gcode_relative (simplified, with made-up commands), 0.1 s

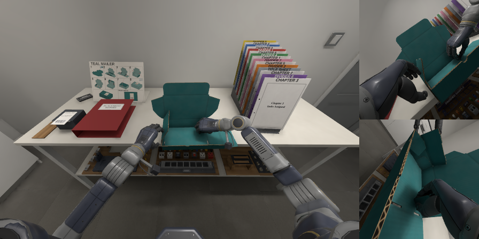R 592 -123 816, 47 13 -88, 15 96 22, 1, tips 10 40 122, 20 56 123, 4 57 124, -13 56 121, -27 58 109. L 488 100 886, 62 -22 -75, -71 25 -66, 49, tips 15 -15 125, 20 -81 126, 4 -79 125, -12 -79 122, -27 -81 109. Base. Head 0 41. Camera 112 0 1330, 75 0 -66, 0 -100 0

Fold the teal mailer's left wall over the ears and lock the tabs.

T1 G91 G1 X0.0 Y0.0 Z0.0 A0.0 B0.0 C0.0 S0.0
T2 G91 G1 X0.4 Y-1.9 Z-1.1 A1.3 B2.5 C-2.5 S46.0
T2 M100 (thumb) -0.1 -3.4 -0.6
